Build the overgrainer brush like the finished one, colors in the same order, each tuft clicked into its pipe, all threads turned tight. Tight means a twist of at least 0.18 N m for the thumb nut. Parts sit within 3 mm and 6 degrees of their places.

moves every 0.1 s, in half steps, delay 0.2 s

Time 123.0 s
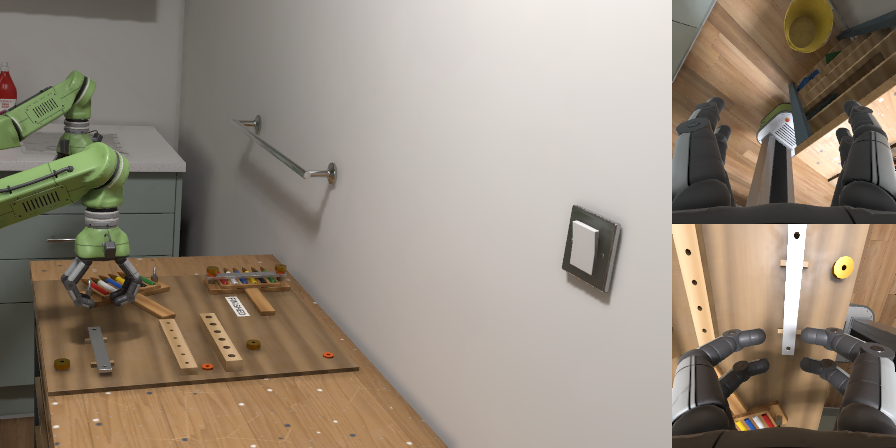C516 R409657621505599491410500457033t518475631i518525631m482525631r482475630e336613599 L353646776500600500590500456126t518574647i518426647m482426647r482574647e311604714

R507524453511508505500
R508532443513510507500
R508530449511510505500
R504520467506506501500
R498500498500500500500
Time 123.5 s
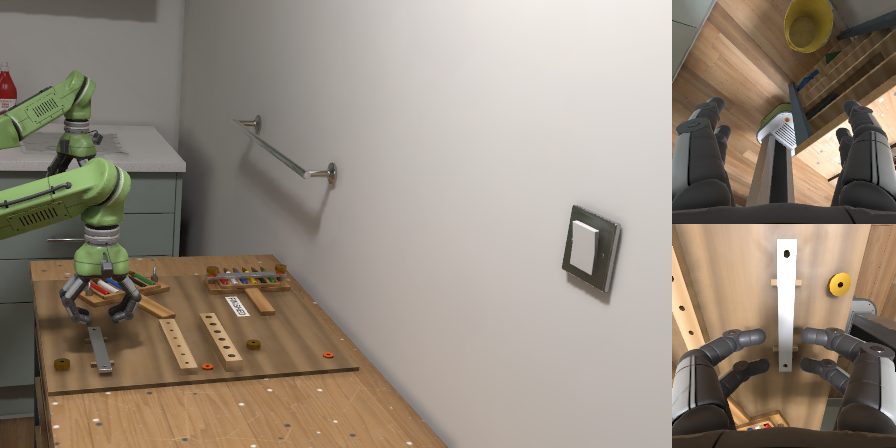C516 R410662612500600498407500462034t518475631i518525631m482525631r482475630e336616598 L353646776500600500590500456126t518574647i518426647m482426647r482574647e311604714

hold
R498500496 L500500500
hold
hold
R500500498500500500500
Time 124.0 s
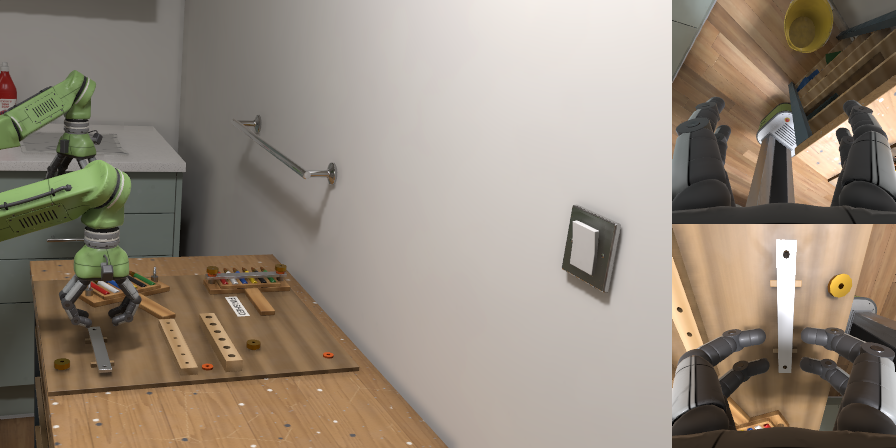C516 R410662613500600498408500462034t518475631i518525631m482525631r482475630e336616598 L353646776500600500590500456126t518574647i518426647m482426647r482574647e311604714

L498498498
hold
hold
L498492498
R498500498e498494500 L498484498e500486500
Re496488498 L500476498e500476500
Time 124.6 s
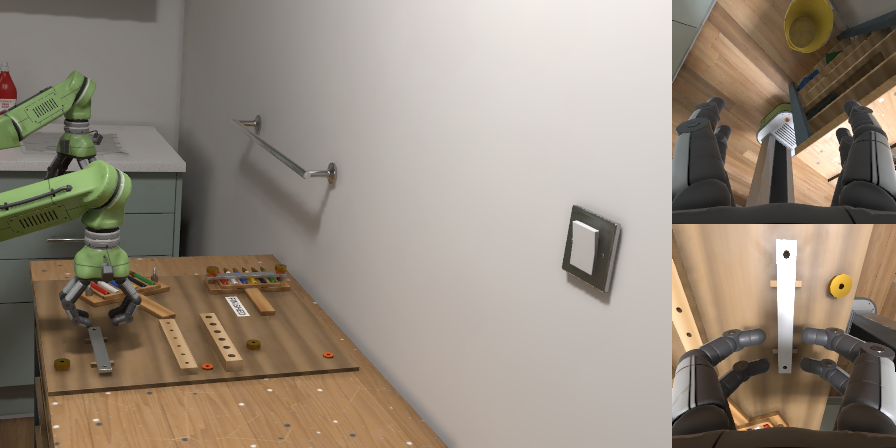C516 R410662613500600498408500462034t518475631i518525631m482525631r482475630e336616598 L353646776500600500590500456126t518574647i518426647m482426647r482574647e311604714

Re496486498 L500470498e500470500
Re498488498 L498466498e500470500
Re498490498 L498468498e500474502
Re500490500 L498478498e500480502
Re498492498 L498482500e500484500
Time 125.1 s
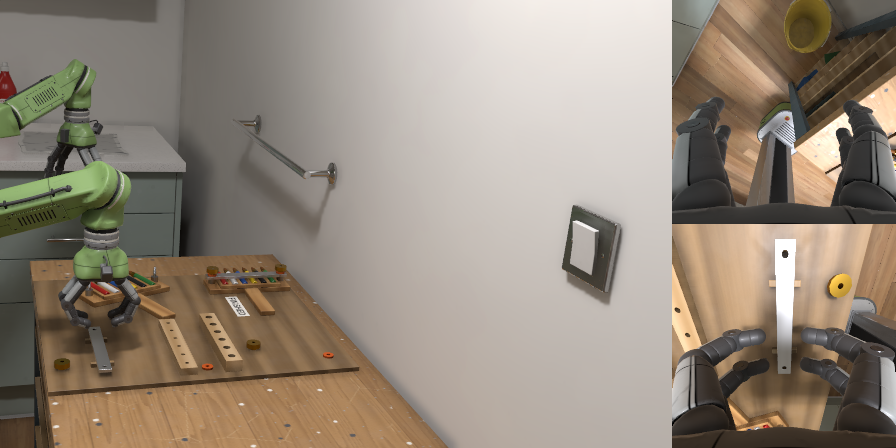C516 R410662613500600498408500462034t518475631i518525631m482525631r482475630e335613598 L353638776500600500590500456126t518574647i518426647m482426647r482574647e311596714

Re498494498 L498486500e500488500
Re500494500 L498488498e500490500
Re500494500 L500490498e500492500
Re500496500 L500492498e500494500
Re500498500 L498494498e500496500
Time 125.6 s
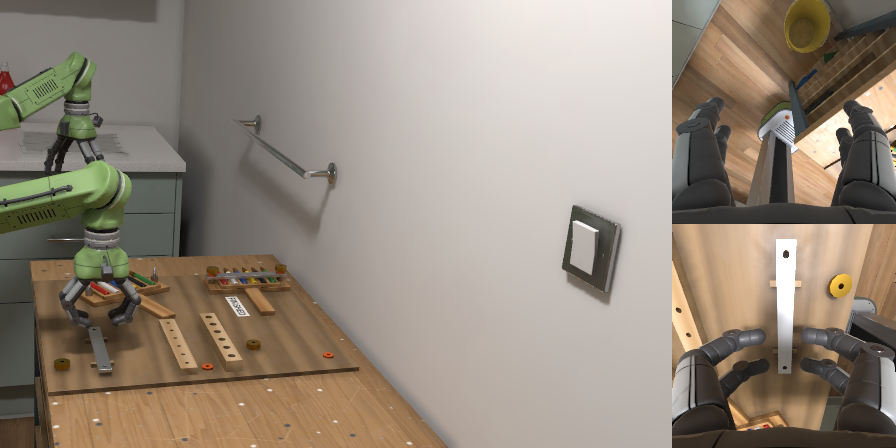C516 R410662613500600498408500462034t518475631i518525631m482525631r482475630e335611598 L353635776500600500590500456126t518574647i518426647m482426647r482574647e311593714

Re500498500 L498494498e500496500
Re500498500 Le500496500
Re500498500 L498496498e500496500
L498494498e500494500
L498492498e500492500
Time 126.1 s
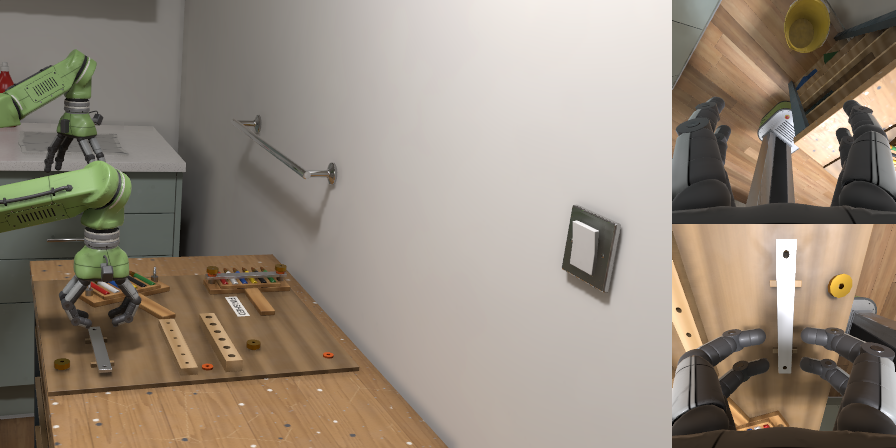C516 R410662613500600498408500462034t518475631i518525631m482525631r482475630e335610598 L353634776500600500590500456126t518574647i518426647m482426647r482574647e311592714

L500494498
hold
R500498498
hold
hold
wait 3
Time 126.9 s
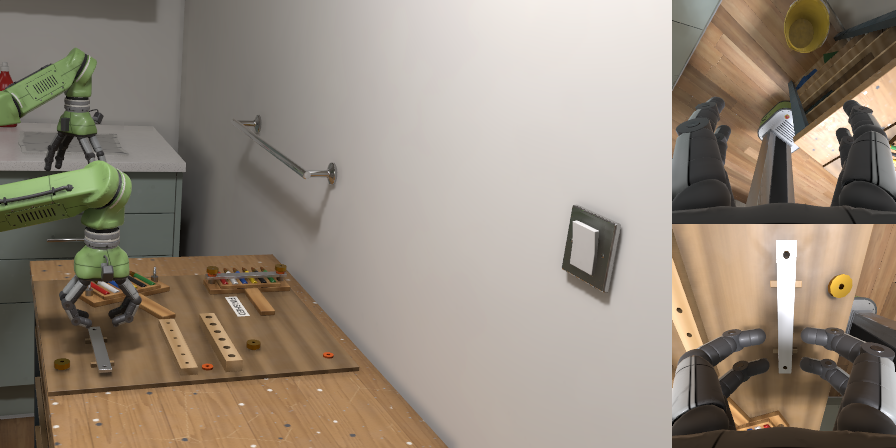C516 R410662613500600498408500462034t518475631i518525631m482525631r482475630e335610598 L353633776500600500590500456126t518574647i518426647m482426647r482574647e311591714

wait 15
R496500502 B500498500
R495500507 B500496500
R495500509 B500494500
R493500513 B500491500
R492498517 B500489500
R490498519 B500488500
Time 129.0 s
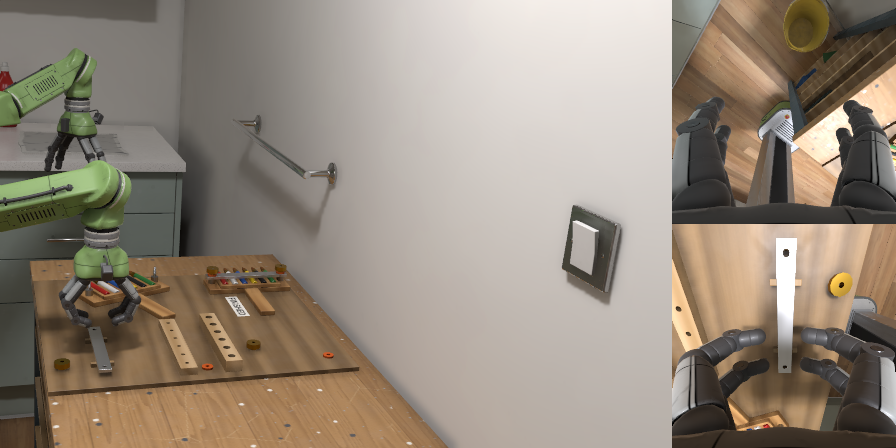C516 R410662613500600498408500462034t518475631i518525631m482525631r482475630e335610595 L354633774500600500590500456126t518574647i518426647m482426647r482574647e312591712

R490500521 B500487500
R489500525 B500485500
R489498527 B500485501
R489498525 B500485501
R487500526 B500485500
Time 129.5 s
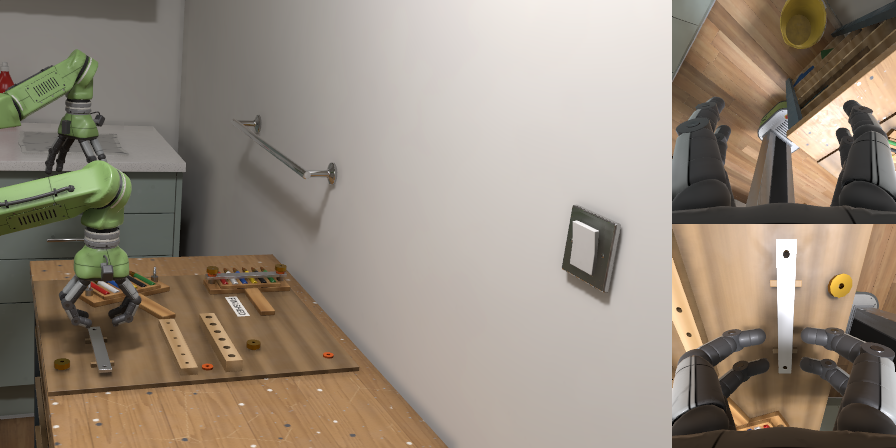C516 R410662613500600498408500462034t518475631i518525631m482525631r482475630e338611589 L357633766500600500590500456126t518574647i518426647m482426647r482574647e315591705

R487500524 B500486500
R490500521 B500487500
R492498521 B500489500
R492498517 B500491500
R491498513 B500493500
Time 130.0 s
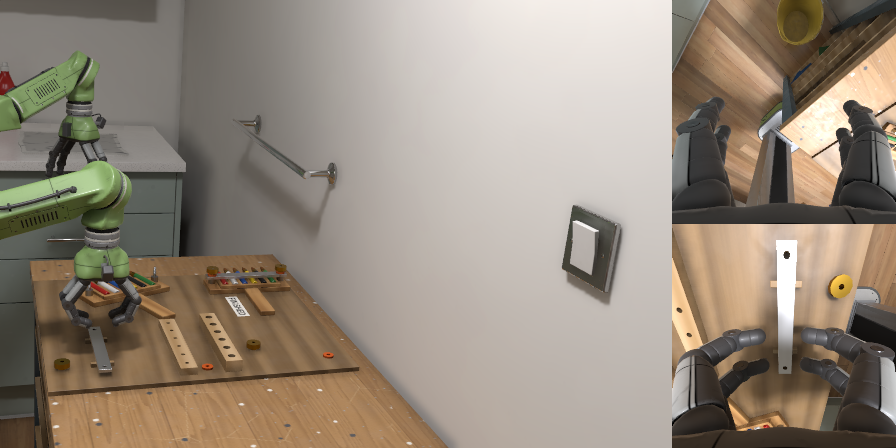C516 R410662613500600498408500462034t518475631i518525631m482525631r482475630e340611582 L359633759500600500590500456126t518574647i518426647m482426647r482574647e317591698

R495498509 B500494500
R496500504
hold
R498498500
hold
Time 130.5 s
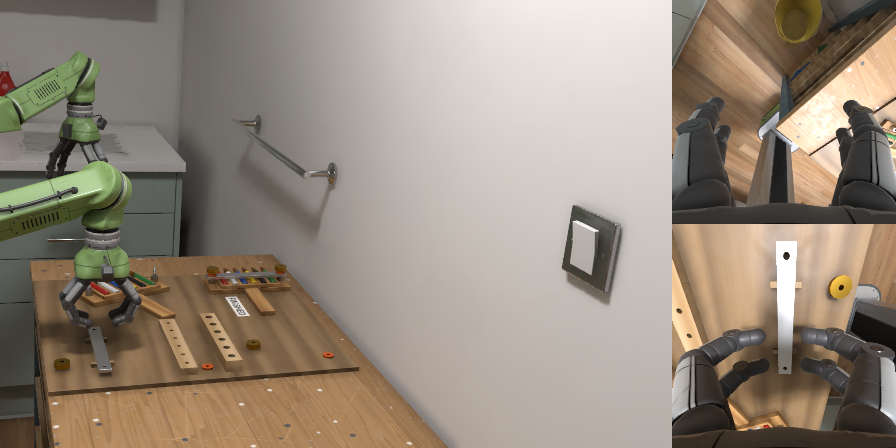C516 R410662612500600498408500462034t518475631i518525631m482525631r482475630e341611580 L360633757500600500590500456126t518574647i518426647m482426647r482574647e318591695

hold
hold
hold
R502506484502504500500
R503512471504506500500
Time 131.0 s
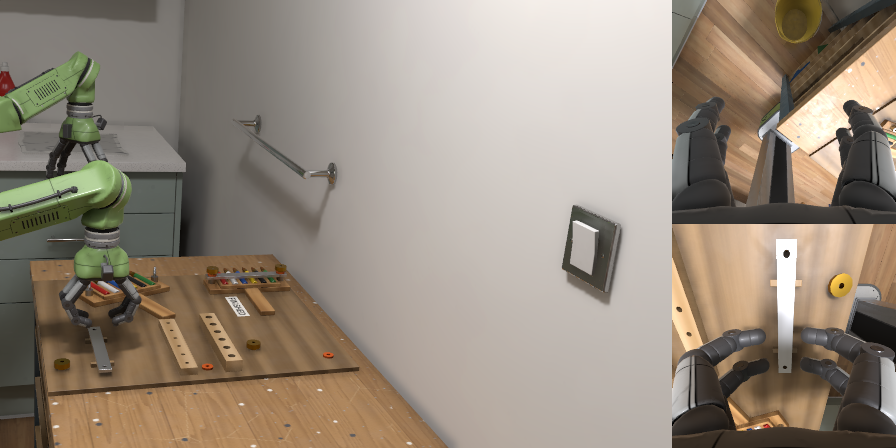C516 R410662613500600498408500462034t518475631i518525631m482525631r482475630e341611580 L360633757500600500590500456126t518574647i518426647m482426647r482574647e318591696

R502508480
R499502492500502502500
hold
hold
R498514500
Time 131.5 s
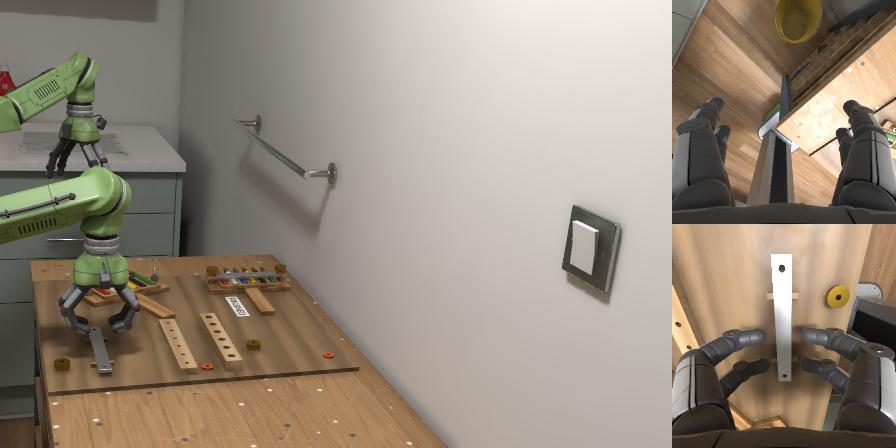C516 R411664609500600500406500465034t518475631i518525631m482525631r482475630e341612580 L360633757500600500590500456126t518574647i518426647m482426647r482574647e318591696

R498530500
R500534498502500498500
R500530498
R498526498
R498520500
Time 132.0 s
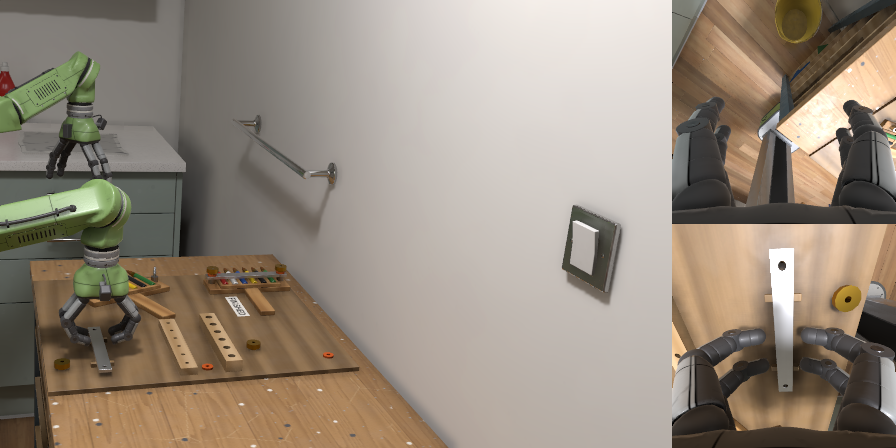C516 R411671609500600500406500465034t518475631i518525631m482525631r482475630e340615579 L360633757500600500590500456126t518574647i518426647m482426647r482574647e318591695

R500510498
hold
hold
hold
Rt500507500i500495500m500495500r500505500
hold
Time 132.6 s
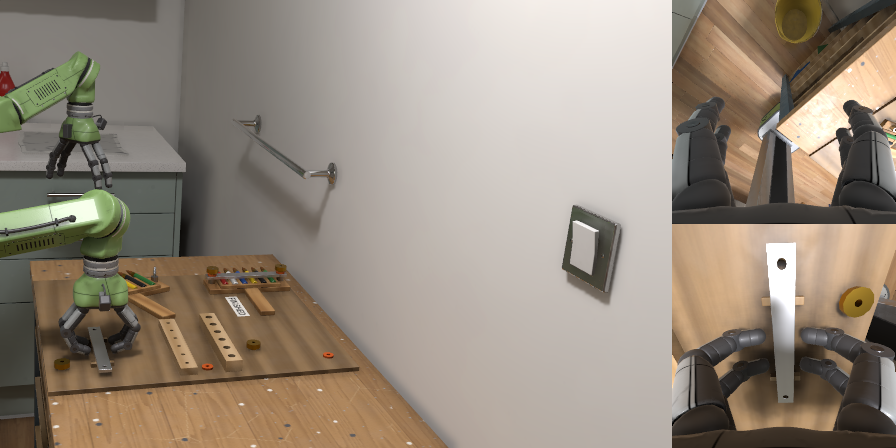C516 R411674609500600500406500465034t518475631i518525631m482525631r482475630e340616579 L360633757500600500590500456126t518574647i518426647m482426647r482574647e318591695

Ri500495500m500495500r500505500
Ri500495500m500495500r500505500
Rt500501500i500495500m500495500r500505500
Rt500502500i500495500m500495500r500505500
Rt500503500i500495500m500495500r500505500
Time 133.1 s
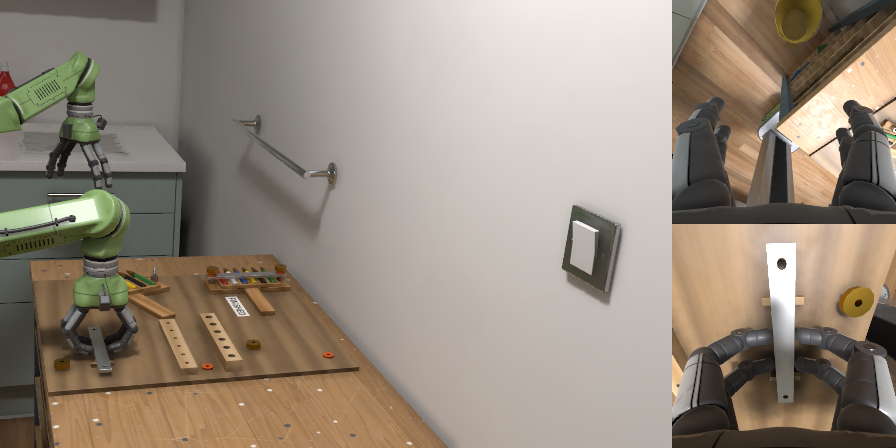C516 R411673609500600500406500465019t518482631i518518631m482518631r482483630e340616579 L360633757500600500590500456126t518574647i518426647m482426647r482574647e318591695

Rt500500499i500497498m500497498r500502499
Rt500502498i500494497m500494497r500505497
Ri500495497m500494496
hold
Ri500496498m500495498
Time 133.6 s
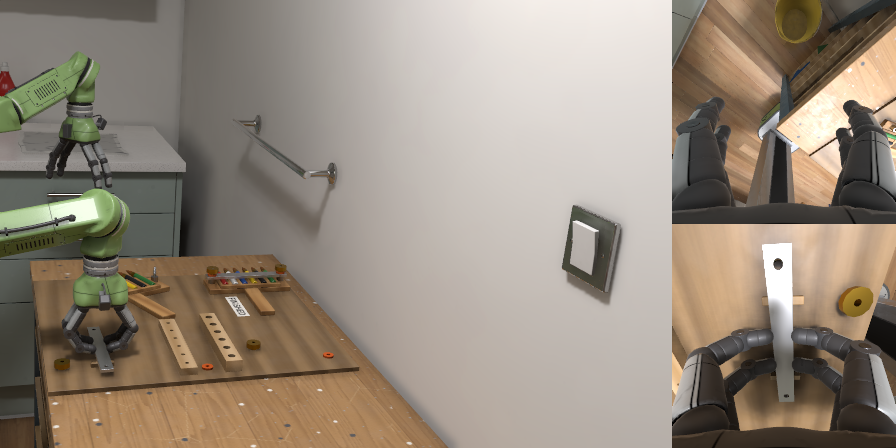C516 R411673609500600500406500465016t518483630i518515630m482516630r482484630e340616579 L360633757500600500590500456126t518574647i518426647m482426647r482574647e318591696

Ri500495498m500495497r500506497
Rt500503498i500494497m500494497r500507496
R498498500m500493496r500508496
R498480500t500504498i500493496m500492496r500509495
R498462504500504500500i500492496m500491496r500510495
R497462530500516500500t500505497i500491495m500490495
R497470563500528500500i500490495r500512494
R496478591500540500500t500506497m500489494
R494486607500550500500i500489494m500488494r500513493
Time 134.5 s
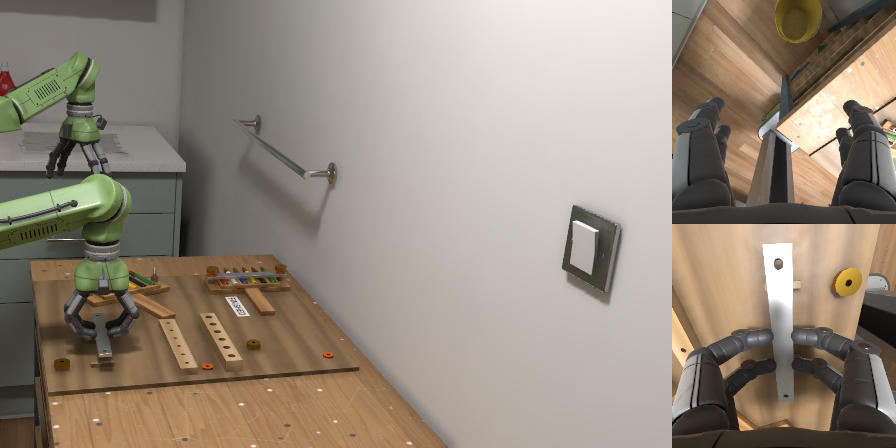C516 R410666617501600500403501476016t518483630i518515630m482516630r482483630e342614581 L360633757500600500590500456126t518574647i518426647m482426647r482574647e318591695

R493490614500554500500t500507496i500488493m500487493r500514492
R491490614502554502500t500508496i500487493r500515492
R493490614504554500500i500486492m500486492r500516491
R493490612502552500500
R492488608502550500500
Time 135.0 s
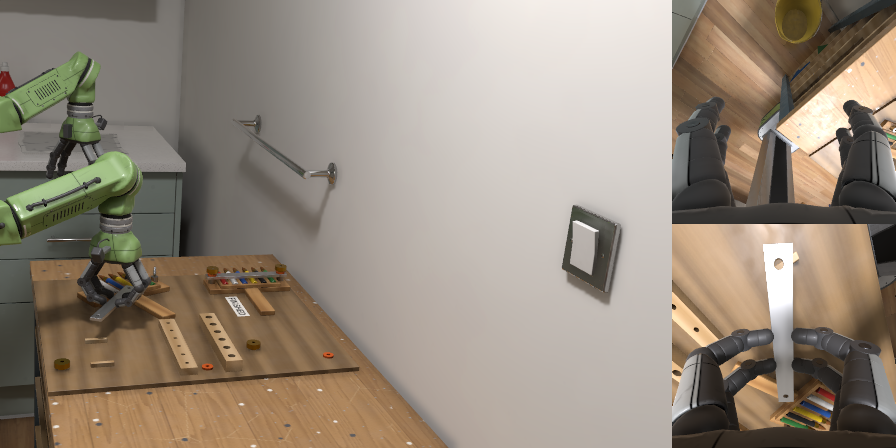C516 R409663648500600499403501525016t519483630i518515630m482516630r482483630e354615595 L360633757500600500590500456126t518574647i518426647m482426647r482574647e318591695

R494490603504548500500
R494492591504544500500
R497492577502536500500
R497492561502530500500
R497492545502522500500
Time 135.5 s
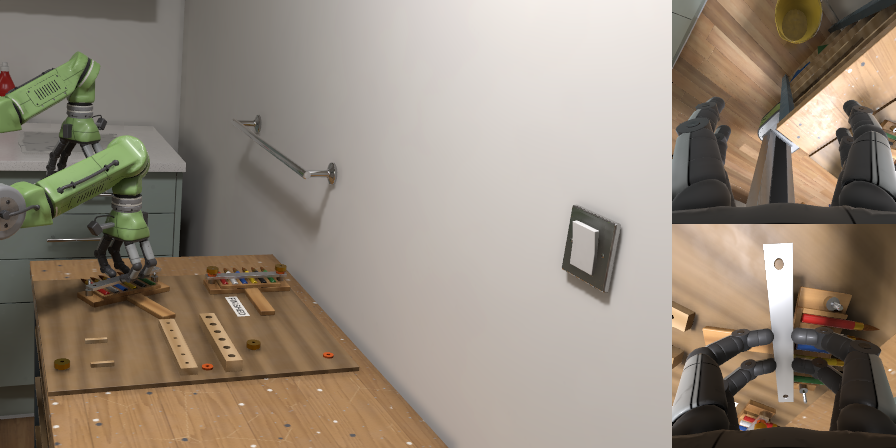C516 R408661675500600499422501563016t519483630i518515630m482516630r482483630e362611613 L360633758500600500590500456126t518574647i518426647m482426647r482574647e318591695

R497496523502512500500
hold
R500498498
R502498498502500500500
hold
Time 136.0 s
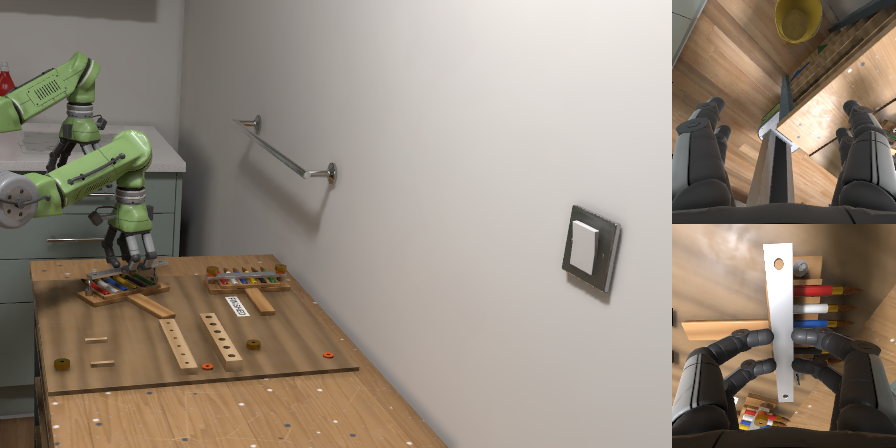C516 R407661681500600500430500571016t519483630i518515630m482516630r482483630e364609618 L360633757500600500590500456126t518574647i518426647m482426647r482574647e318591695

R498498498
R491502505
R483506512500502500500
R482506514
R483504512500502500500
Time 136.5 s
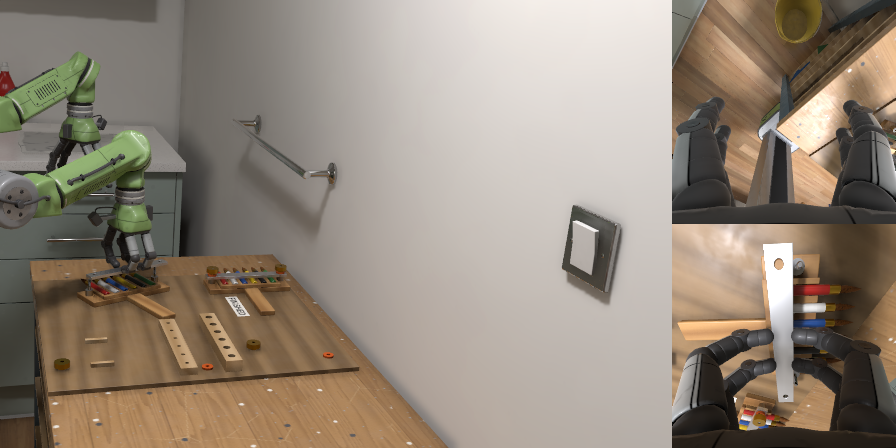C516 R406662683500600500430500572016t519483630i518515630m482516630r482483630e363609619 L360633757500600500590500456126t518574647i518426647m482426647r482574647e318591695

R491506505
R496508500
R498508498
R500506498
hold
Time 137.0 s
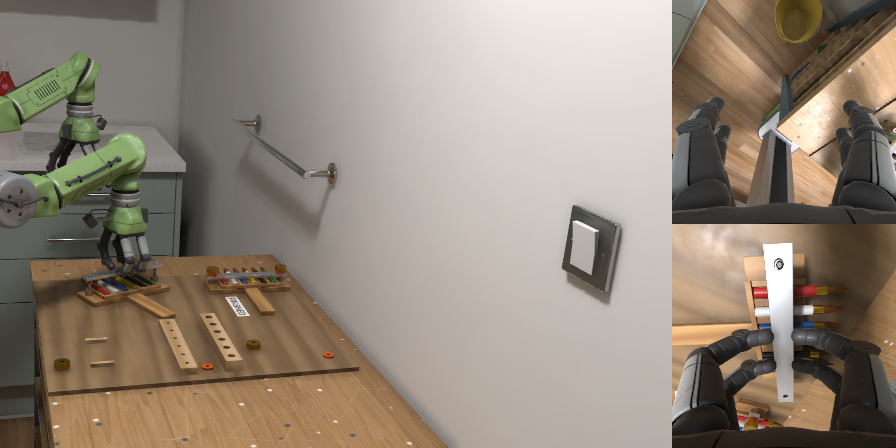C516 R404664685500600500431500572016t519483630i518515630m482516630r482483630e363610620 L360633757500600500590500456126t518574647i518426647m482426647r482574647e318591695

R498500496
hold
hold
R500504498
R500510498
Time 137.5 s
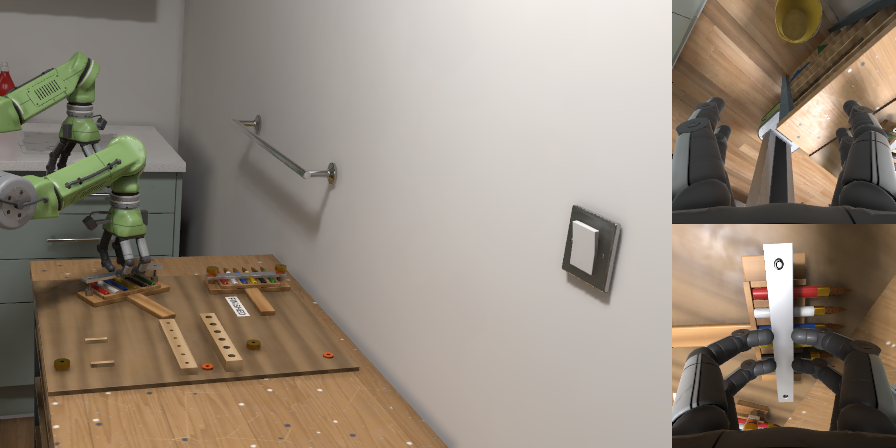C516 R403664685500600500431500572016t519483630i518515630m482516630r482483630e363610620 L360633757500600500590500456126t518574647i518426647m482426647r482574647e318591695

R500512498r500517490
R500512498
R498512496
R498510496
hold
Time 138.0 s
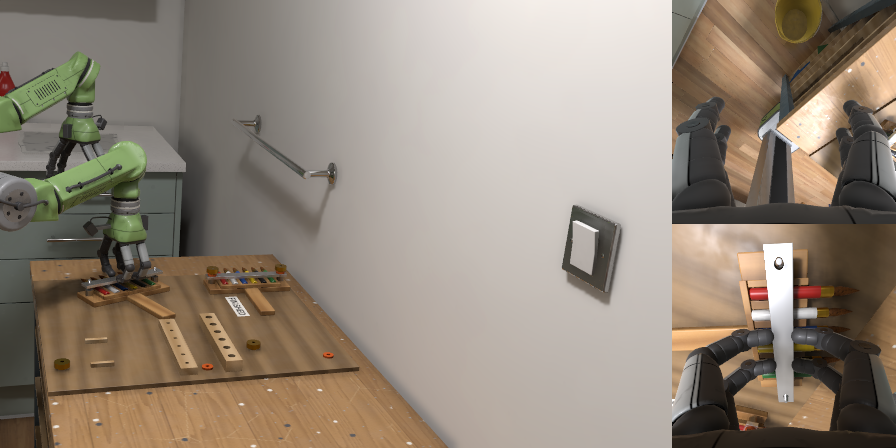C516 R404668685500600500431500572016t519483630i518515630m482516630r482483630e363611620 L360633757500600500590500456126t518574647i518426647m482426647r482574647e318591695

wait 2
Rt500504498i500493496m500492496r500509495
Rt500500501i500499500m500499500r500501500
Rt500499500i500501500m500501500r500499500
Rt500498500i500502500m500502500r500498500
Rt500497500i500503500m500503500r500497500
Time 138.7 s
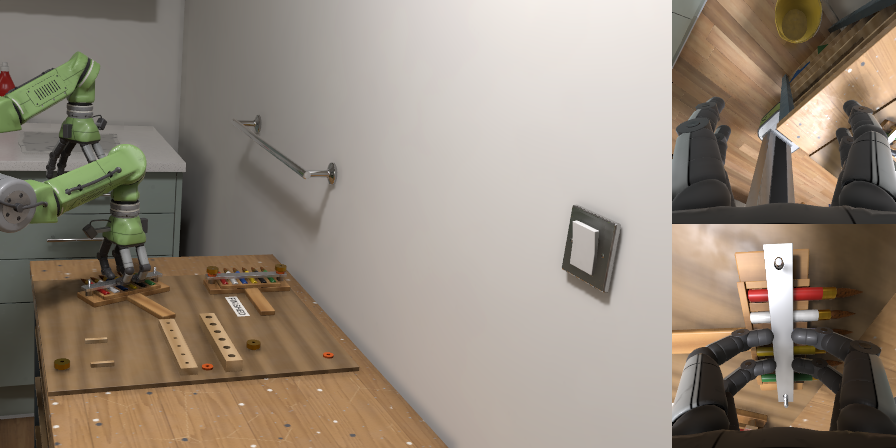C516 R404669685500600500431500572016t519483631i518515630m482516631r482483631e363611620 L360633757500600500590500456126t518574647i518426647m482426647r482574647e318591695

Rt500494500i500507500m500507500r500494500
Ri500507500m500507500r500494500
R500500498m500505500
hold
hold
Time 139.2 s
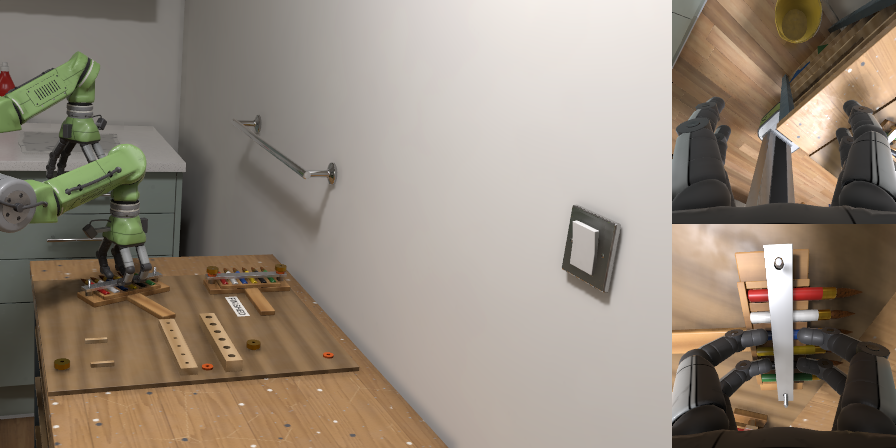C516 R404669685500600500431500572030t519476630i518523630m482523631r482477631e363611620 L360633757500600500590500456126t518574647i518426647m482426647r482574647e318591695

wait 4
R511466477498502502500t500503500i500498500m500498500r500502500
R527440453496504504500t500505499i500495498m500494498r500506498
R544450426493504509500t500502500i500499500m500498500r500502500
R556474407489506511500
R561486400489506511500i500501501m500502501
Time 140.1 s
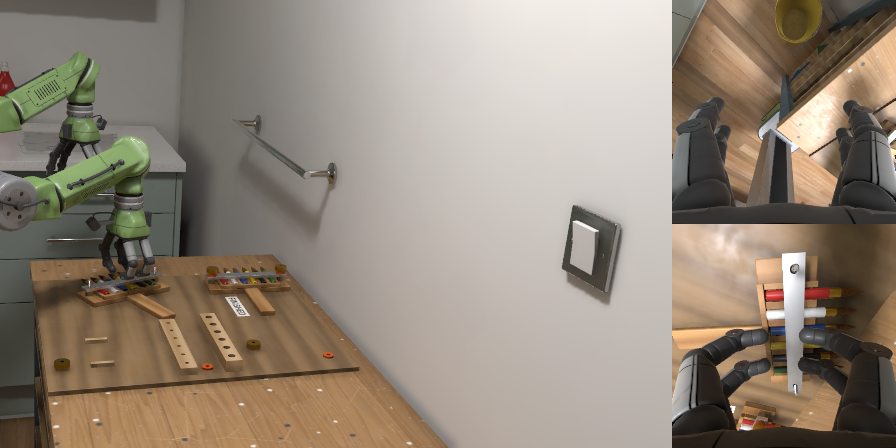C516 R408661679498600498432500573025t519479630i518521630m482521630r482479630e365609616 L360633758500600500590500456126t518574647i518426647m482426647r482574647e318591695

R563488400489506511500
R563486400489506511500
R561486400489506511500t500499500
R561486400489506511500
R563486400489506511500
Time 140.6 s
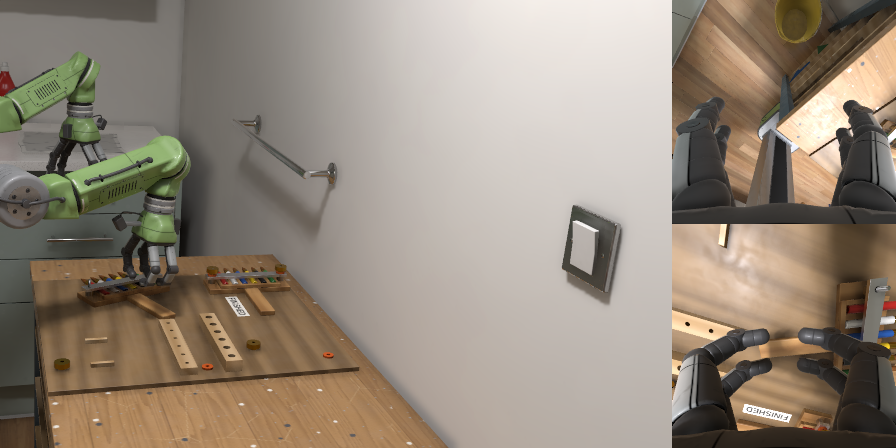C516 R424657652486599490436499577027t519479630i518522630m482522631r482478630e375604608 L360633757500600500590500456126t518574647i518426647m482426647r482574647e318591695

R561486400489506511500
R559486403491506511500
R561486402491506509500
R557486405491506509500
R552488413491506509500e560446479 Le502502502
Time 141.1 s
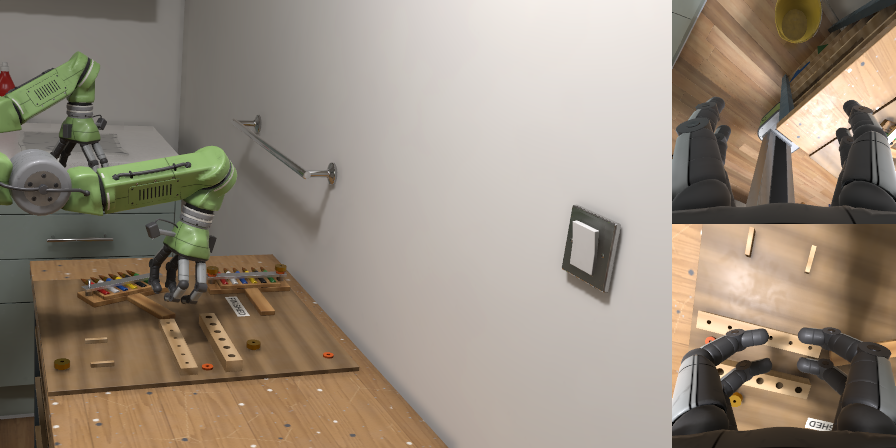C516 R441654625474595483441499581028t519478630i518522630m482522631r482478630e389594601 L360633757500600500590500456126t518574647i518426647m482426647r482574647e318591695

R547490422493506509500e558450481
R539490437495504507500
R531492450494502505500
R517492470
hold
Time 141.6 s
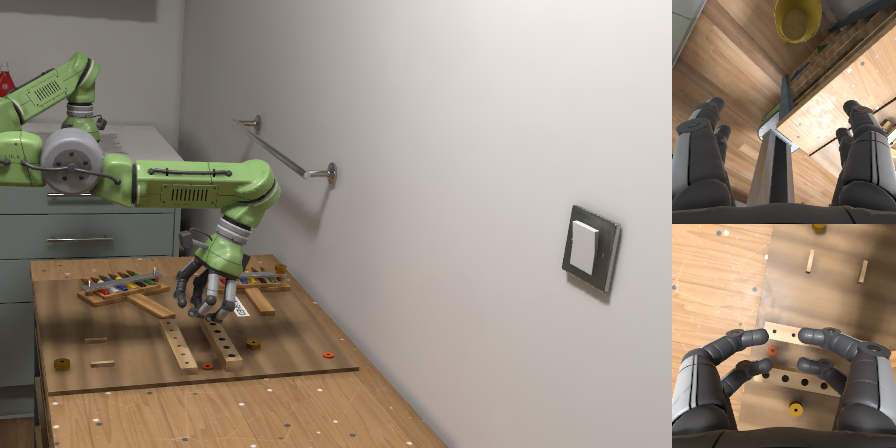C516 R454651604465591478446499584028t519478630i518522630m482522631r482478630e403583596 L360633757500600500590500456126t518574647i518426647m482426647r482574647e318591695

hold
hold
hold
hold
R500504498e504504502 L500504498e502502502
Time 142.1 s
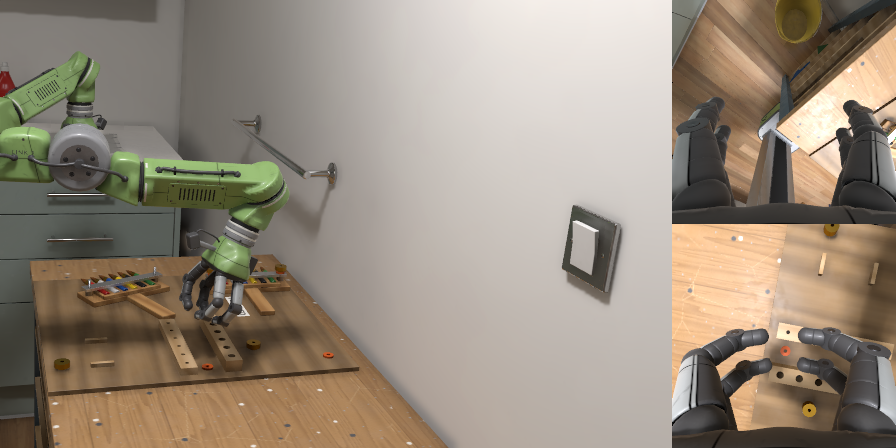C516 R456651601465591477446500584028t519478630i518522630m482522631r482478630e404582596 L360633757500600500590500456126t518574647i518426647m482426647r482574647e318591695

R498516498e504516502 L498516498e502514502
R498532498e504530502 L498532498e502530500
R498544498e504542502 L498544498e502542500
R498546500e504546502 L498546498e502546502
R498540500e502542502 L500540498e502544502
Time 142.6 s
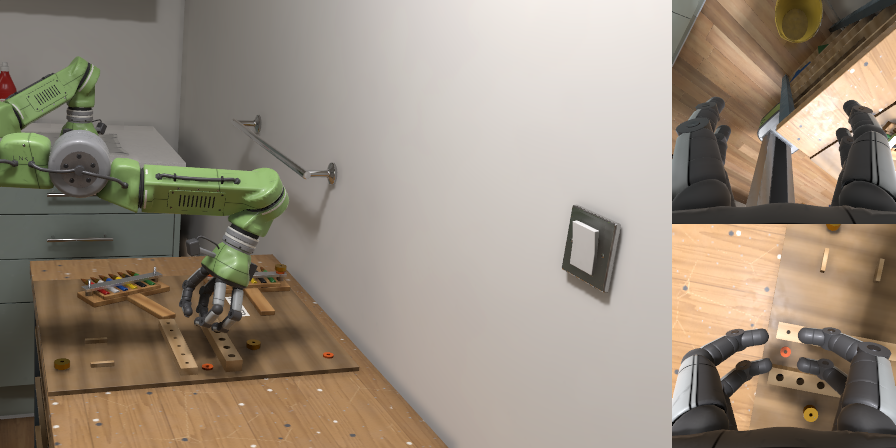C516 R456658601465591477446500584028t519478630i518522630m482522631r482478630e404589596 L360640757500600500590500456126t518574647i518426647m482426647r482574647e318597695

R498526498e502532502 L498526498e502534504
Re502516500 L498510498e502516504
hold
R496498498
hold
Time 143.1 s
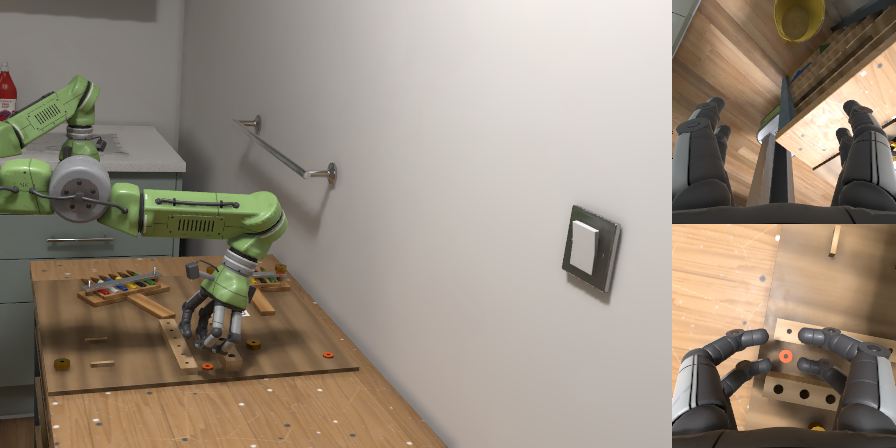C516 R456664601465591477446500584028t519478630i518522630m482522631r482478630e404596596 L360646757500600500590500456126t518574647i518426647m482426647r482574647e318604695

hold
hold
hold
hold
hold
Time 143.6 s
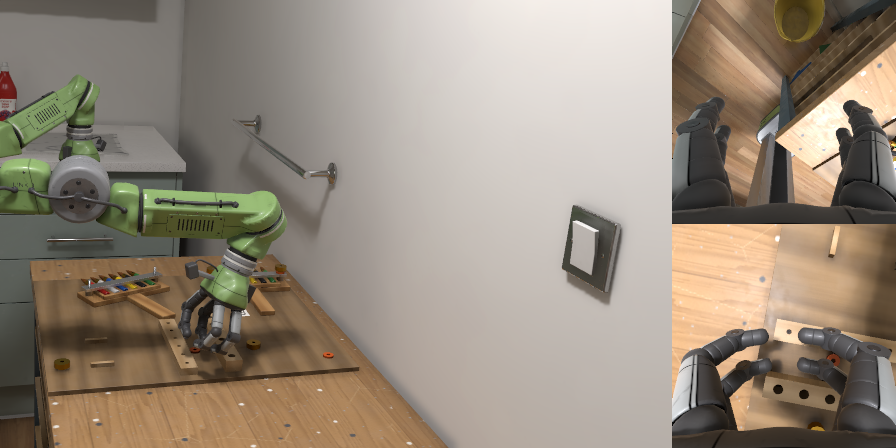C516 R456664601465591477446500584028t519478630i518522630m482522631r482478630e404596596 L360646757500600500590500456126t518574647i518426647m482426647r482574647e318604695

R481498530500506500500
R469500562500510500500
R466500568500510500500
R469498562500510500500
R474498551500508500500
